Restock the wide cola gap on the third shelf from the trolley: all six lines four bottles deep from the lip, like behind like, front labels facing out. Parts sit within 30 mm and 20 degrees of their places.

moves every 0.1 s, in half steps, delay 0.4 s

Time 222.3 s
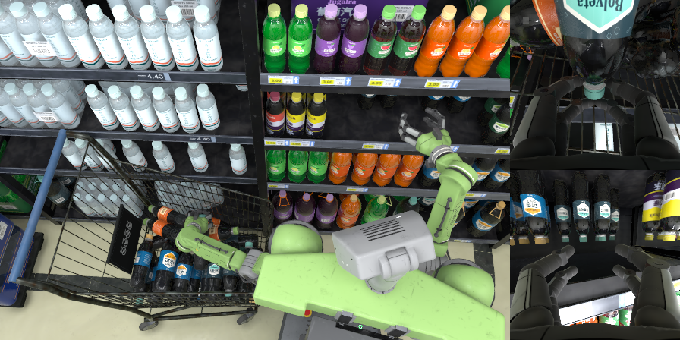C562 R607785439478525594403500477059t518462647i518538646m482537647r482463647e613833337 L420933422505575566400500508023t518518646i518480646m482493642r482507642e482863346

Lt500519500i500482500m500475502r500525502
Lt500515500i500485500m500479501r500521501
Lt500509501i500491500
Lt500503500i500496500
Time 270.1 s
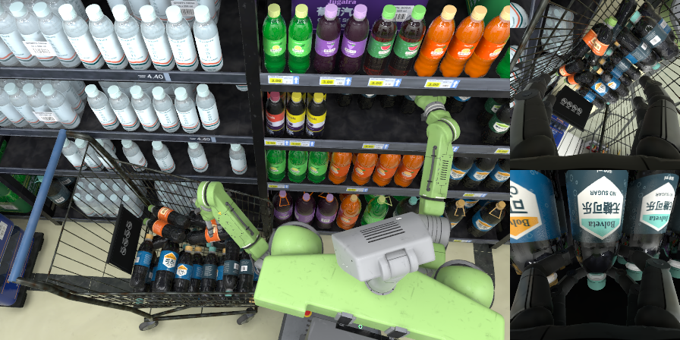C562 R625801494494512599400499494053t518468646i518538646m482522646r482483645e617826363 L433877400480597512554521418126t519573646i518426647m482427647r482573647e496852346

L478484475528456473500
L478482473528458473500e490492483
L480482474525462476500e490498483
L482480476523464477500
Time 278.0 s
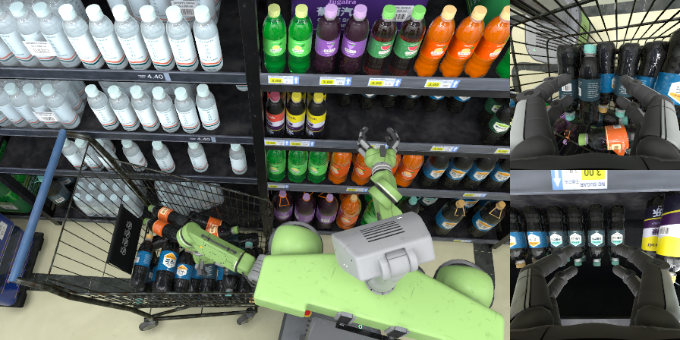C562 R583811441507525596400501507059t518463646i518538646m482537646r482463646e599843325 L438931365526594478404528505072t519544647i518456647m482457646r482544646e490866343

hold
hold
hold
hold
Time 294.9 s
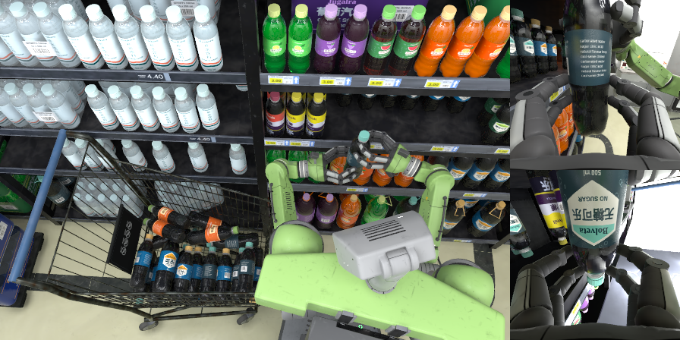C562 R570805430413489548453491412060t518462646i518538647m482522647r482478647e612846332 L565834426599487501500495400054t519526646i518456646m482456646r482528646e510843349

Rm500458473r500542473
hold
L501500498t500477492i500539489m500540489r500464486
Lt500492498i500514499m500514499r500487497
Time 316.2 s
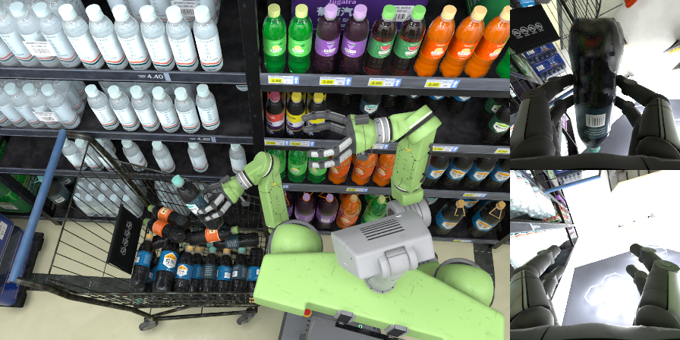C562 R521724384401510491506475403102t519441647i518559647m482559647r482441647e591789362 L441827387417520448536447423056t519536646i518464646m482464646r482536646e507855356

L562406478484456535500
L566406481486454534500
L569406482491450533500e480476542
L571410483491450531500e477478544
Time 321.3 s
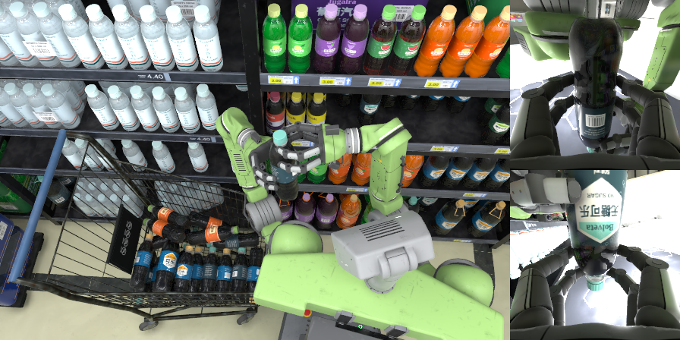C562 R504726382400509497501480402054t518466646i518536646m482521646r482480646e579793358 L505751376558478422581505559055t518535646i518464646m482464646r482536646e490823378

hold
L504496495500500500500
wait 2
R501496496
L501502496t500468489i500547480m500547480r500455482
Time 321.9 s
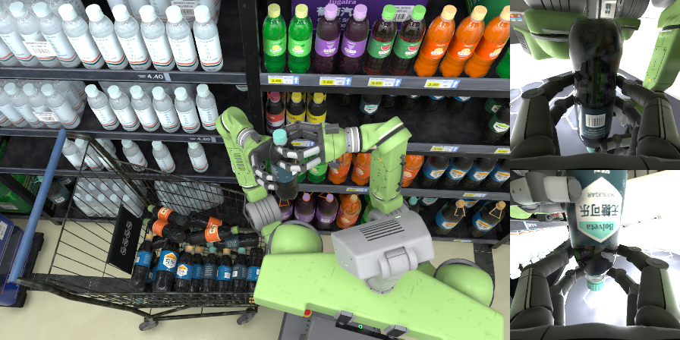C562 R504726382400509497501480402054t518466646i518536646m482521646r482480646e579792358 L505751377558477422581505559055t518535646i518464646m482464646r482536646e490822379

Lt500485497i500523495m500523495r500478495
Lt500501500i500500501m500500501r500500501
Li500499500m500499500r500501500
Lt500501500i500499500m500499500r500501500
Rm500455472r500543473 Lt500501500i500499500m500499500r500501500
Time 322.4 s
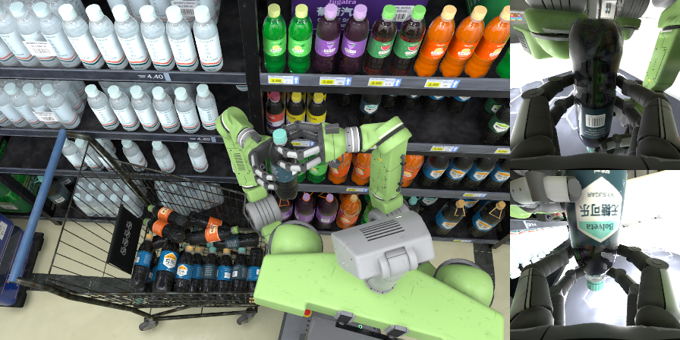C562 R504726382400509497501480402054t519466646i518536646m482521646r482480646e579792358 L505751377558477422581506559056t518536646i518464646m482464646r482536646e490822379

Lt500503500i500498500m500498500r500502500
Lt500510500i500491500m500491500r500509500
L503498497t500514500i500485499m500485499r500514500
Lt500516500i500483500m500483500r500517500
Lt500516500i500483500m500483500r500517500
Lt500516500i500484500m500484500r500517500
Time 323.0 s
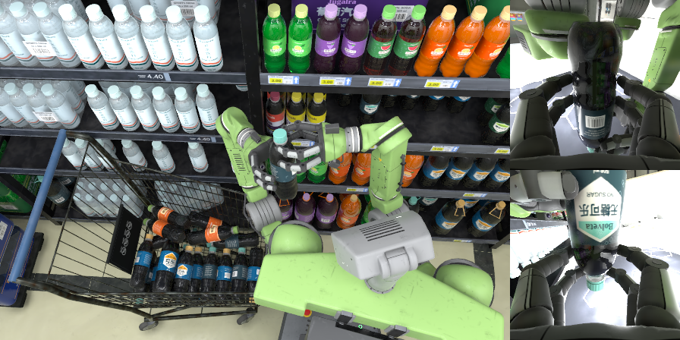C562 R504725382400509497501480402054t518466646i518536646m482521646r482480646e579792359 L505751377558477422581505559065t518540646i518459647m482460647r482540647e490822378

Lt500516500i500486500m500485500r500515500
Lt500509500
hold
Lr500501500
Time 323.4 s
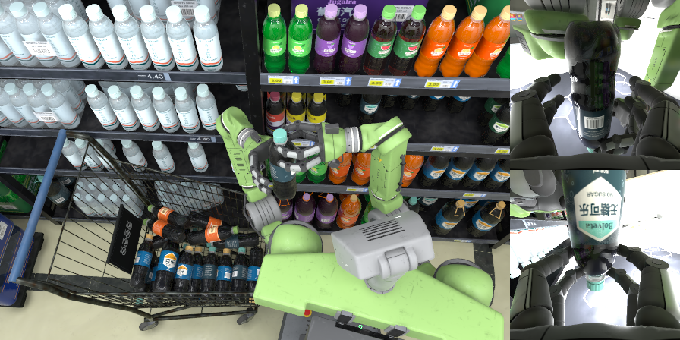C562 R504725382400509497501480402054t518466646i518536646m482521646r482480646e579792358 L505751377558477422581505559106t518561647i518439647m482439647r482560647e490822379

Rt500536486i501449476r501543474
hold
hold
hold
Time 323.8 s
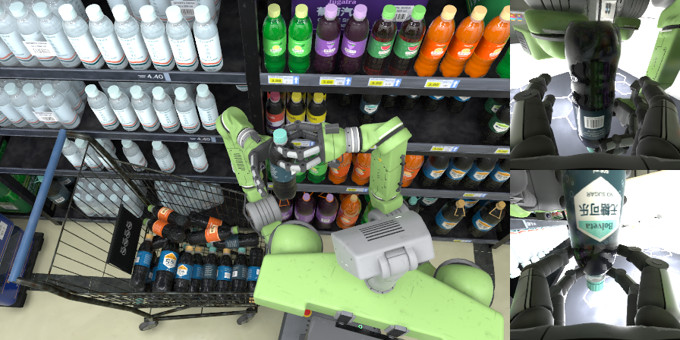C562 R504725382400509497501480402054t518466646i518536646m482521646r482480646e579792358 L505751377558477422581505559126t518573647i518427647m482426647r482573647e490822379

hold
L494502507
L483508522
L468514541
L455518556
L446520539498510499500
Ri501449476m501455473r501543475 L437520503492528498500
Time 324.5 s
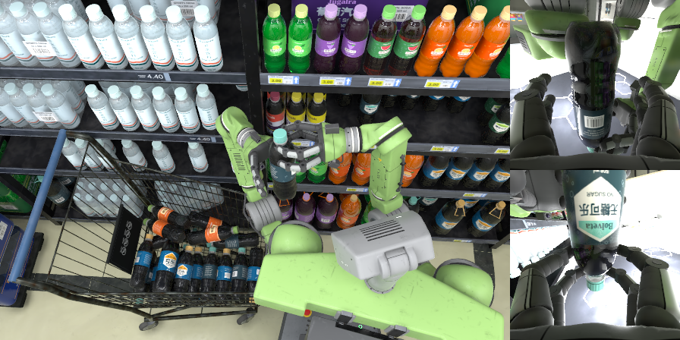C562 R504725382400509497501480402054t519466646i518536646m482521646r482480646e579792358 L504751378558477422581505559126t518573647i518427647m482426647r482573647e489822380

L431522470488544499500
L426524452490554499500
L419530448494558500500
L413534453497560503500
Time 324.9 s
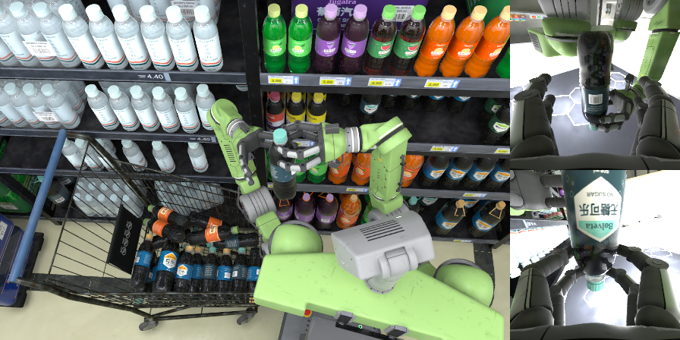C562 R503725382400509497501480402054t519466646i518536646m482521646r482480646e579792358 L495755387556476421582506557126t518573647i518427647m482426647r482573647e485822386

R509506507502504501500 L411540461503560505500
R519520520507508504500 L408546464509560505500
R535538537513514506500i501449476m501455473r501543475 L411550469515558506500
R550550551517520507500i501449476m501455473r501542475 L414552472521556506500
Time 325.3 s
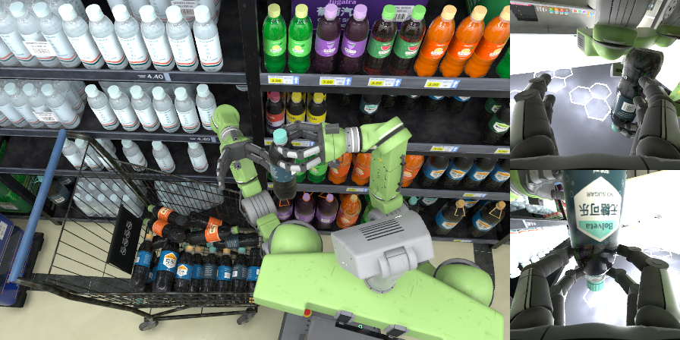C562 R504725382400509497501480402054t519466646i518536646m482521646r482480646e579792358 L478760380526470408597508525126t518573647i518427647m482426647r482573647e486831385

R563558563519526507500i501449476m501456473r501542475 L419556477529554506500
R569564571519532505500i501449476m501456473r501542476 L422560480536552506500
R572566576515536504500i501449476m501456473r501542476 L425564485541548503500
R574566579510536503500i501449475m501456473r501542475 L428566490543544502500
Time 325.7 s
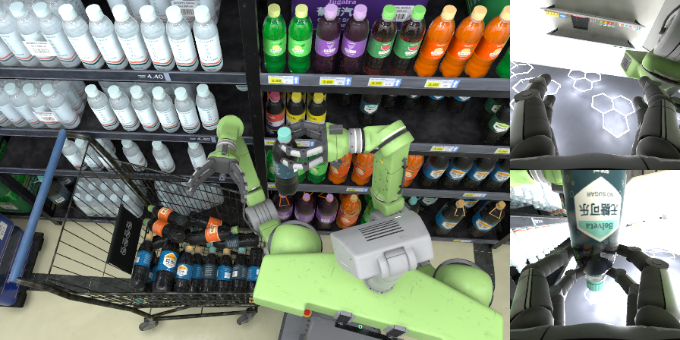C562 R507730386400506503496485401054t519466646i518536646m482521646r482480646e582798359 L458770373488474404598512484126t518573647i518427647m482426647r482573647e489839381

R575566575506538502500i501449475m501456473r501542475 L435570496546538498500
R578566572502540501500i501449476m501456474r501542476 L440574498551534496500
R584568565498540499500i501449476m501456474r501542476 L446576499554532492500
R588568558496538499500i501449476m501456474r501542476 L451576503553528490500
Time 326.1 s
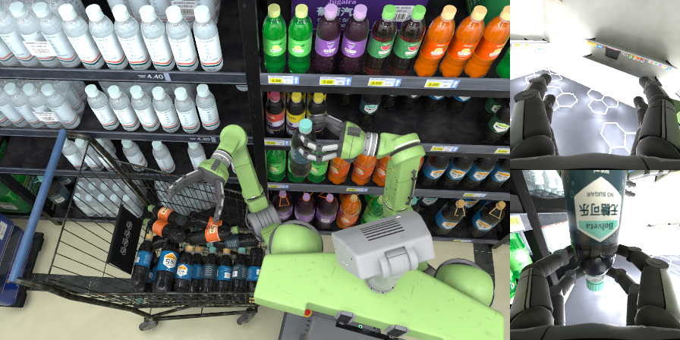C562 R521743403403500526474497403054t519466646i518536646m482521646r482480646e591814357 L440783370455494411586523455126t518573647i518427647m482426647r482573647e490844378

R574554541498530499500i502449476m501456474r502542476 L464560502543520489500
R550534522498520499500i502449476m502456474r502542476 L479538502529512492500
R534522514498514499500i502449476m502456474r502542476 L487526503522508494500
R532518513498512499500i502449476m502456474r502542476 L489524501521506493500
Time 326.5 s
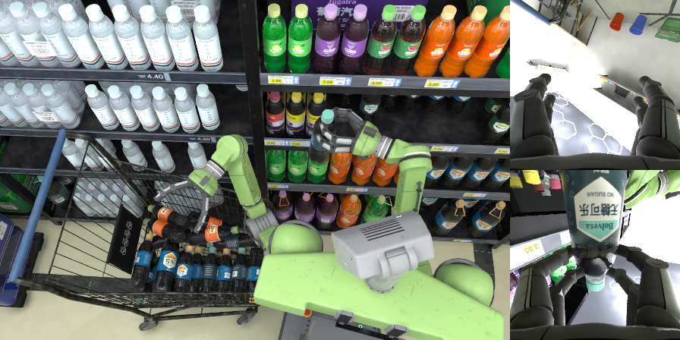C562 R540760421416499554446499416054t519466646i518536646m482521646r482480646e600830350 L425802371433528431573541446126t518573647i518427647m482426647r482573647e487848374

R532516511501512498500i502449476m502456474r502542476 L489524501518506495500
R532516511501512498500t499536485i502449475m502456473r502542476 L487522501516506494500
R542524514500514500500i502449475m502456473r502542476 L487528501523508492500
R564536524498522499500i502449475m502456473r502542476 L485542502535508487500
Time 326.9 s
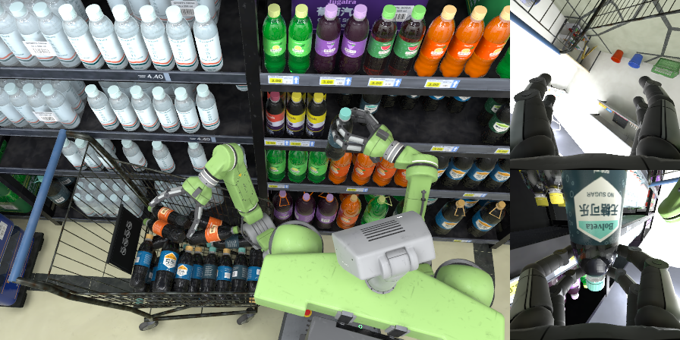C562 R550767427424501565435498424054t519466646i518536646m482521646r482480646e602834347 L420811372430543443571548449126t518573647i518427647m482426647r482573647e485849373

R585544530498528499500i502449475m502455473r502542476 L484556504542508483500
R600546530498534499500i502449476m502455474r502542477 L485562508550508479500
R605550532498540499500i502450476m502455474r502542477 L484564514553508475500
R611548525500546500500i502450476m502456474r502542477 L486566519552506471500
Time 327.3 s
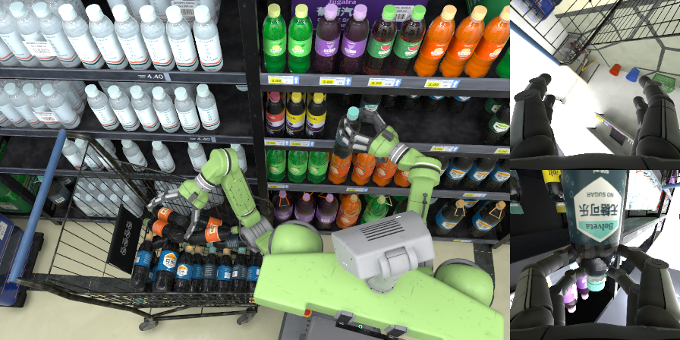C562 R557772431430502572428499430054t518466646i518536646m482521646r482480646e604837345 L417817374430553453571551452126t518573647i518427647m482426647r482573647e485848369

R614540517502548501500i502450475m502455473r502542476 L490564520550506470500
R602528514504546499500i502450475m502455473r502542476 L492560521550504468500
R583516521506538500500i502450475m502455473r502542476 L495556519550502464500
R550506545506522500500i502450476m502456474r502542477 L498554520548502462500
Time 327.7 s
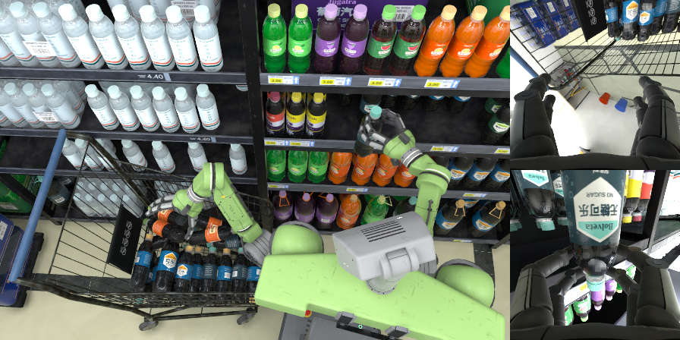C562 R577783438449503586414498449054t518466646i518536646m482521646r482480646e608843339 L414830376438575478577554467126t518573647i518427647m482426647r482573647e488841355

R522498569i502450476m502456474r502542477 L500554521546502461500
R508496583i502450476m502456474r502542477 L503552519542502460500
R504498582499502502500i502450476m502456474r502542477 L506546516540502459500
R504508574i502450476m502456474r502542477 L507536510538502461500
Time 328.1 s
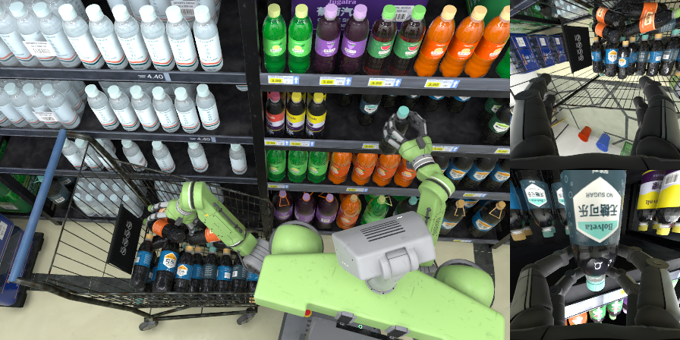C562 R599790443477501597403499477054t518466646i518536646m482521646r482480646e609848333 L412844382457590508588543482126t518573647i518427647m482426647r482573647e487839346

R504520566i502450476m502456474r502542477 L508528502534502466500
R504530559i502450476m502456474r502542477 L506516500526500474500
R503532557i502450476m502456474r502542477 L504510499517500482500
R502530546i502450476m502456474r502542477e499498518 L504504499508500492500e501486496
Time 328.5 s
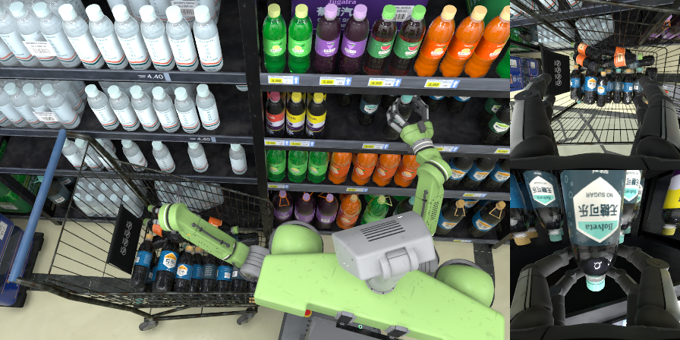C562 R603791462481500598402499481054t518466645i518536646m482521646r482480646e610844345 L414856388488591540598516492126t518573647i518427647m482426647r482573647e484837340

R501524534i502450476m502456474r502542477
R500520521i502450476m502456474r502542477 L501500496502500501500
R501516511i502450476m502456474r502542477 L501500496
Ri502450476m502455474r502542477
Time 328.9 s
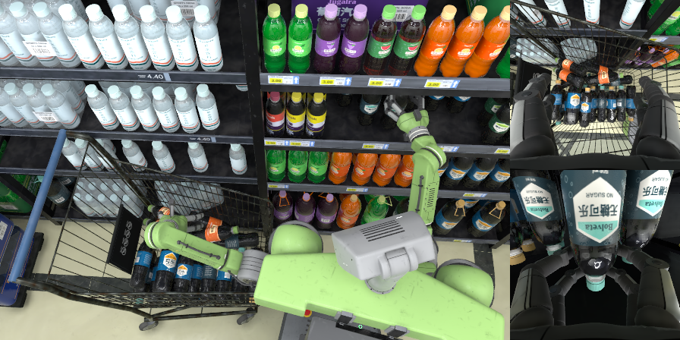C562 R604797473482500598402499482054t518466645i518536646m482521646r482480646e610844350 L415859389503584554600501493126t518573647i518427647m482426647r482573647e482836338

R502510501i502450475m502455473r502542476
Ri502450475m502455473r502542476
Ri502450475m502455473r502542476
Ri502450475m502455473r502542476
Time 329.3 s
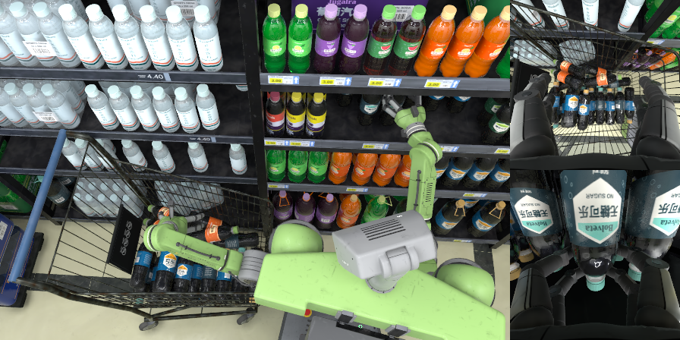C562 R604801479482499598402499482054t518466645i518536646m482521646r482480646e610843352 L415860389504583555600500493126t518573647i518427647m482426647r482573647e483835338

Ri502450475m502455473r502542476
Ri502450475m502455473r502542476
Ri502450476m502455474r502542477 L502498501
Ri502450476m502455474r502542477
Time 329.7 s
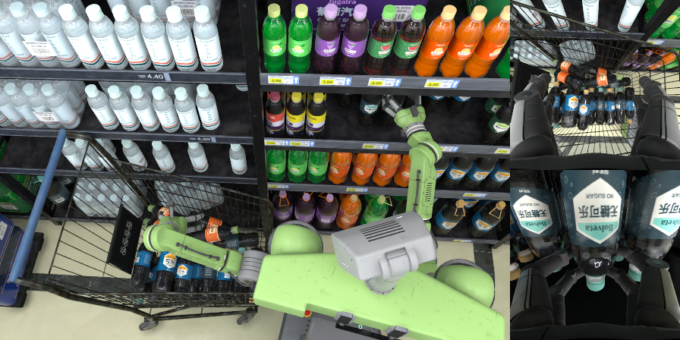C562 R604801479482499598402499482054t518466645i518536646m482521646r482480646e610843353 L415860389504583555600500493126t518573647i518427647m482426647r482573647e483835338

Ri502450475m502455473r502542476
Ri502450475m502455473r502542476
Ri502450475m502455473r502542476
R503498497500500500500i502450476m502455474r502542477
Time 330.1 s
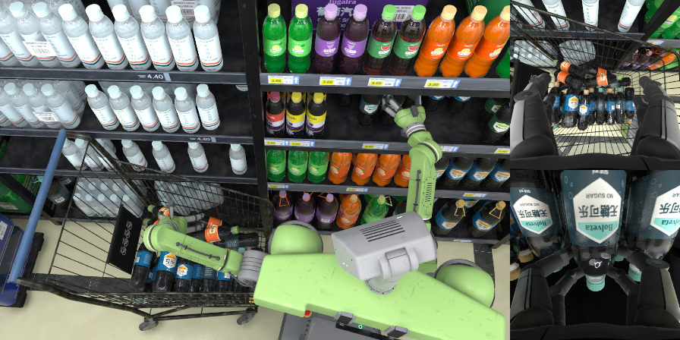C562 R604801479482499598402499482054t518466645i518536646m482521646r482480646e610843353 L415860390504583555600500493126t518573647i518427647m482426647r482573647e483835338

Ri502450476m502455474r502542477
Ri502450476m501456474r502542477
Ri502450476m501456474r502542477
Ri502450476m501456474r502542477
R501496496i501450476m501456474r502542477
Ri501450476m501456474r502542477
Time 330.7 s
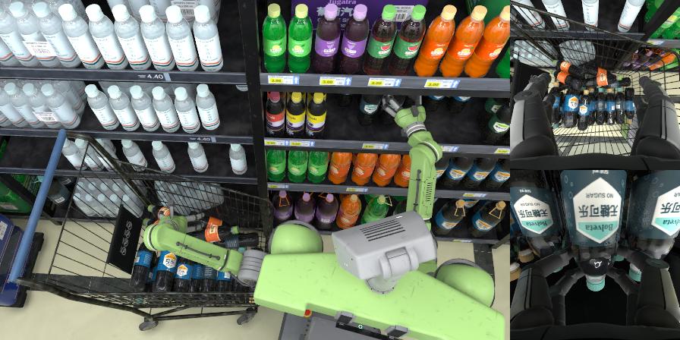C562 R604801479482499598402499482054t518466645i518536646m482521646r482480646e610843352 L415860390504583555600500493126t518573647i518427647m482426647r482573647e483835338

Ri501450476m501456474r502542477
Ri501450476m501456474r502542477
Ri501450476m501456474r502542477
Ri501450476m501456474r502542477
Ri501450476m501456474r501542477
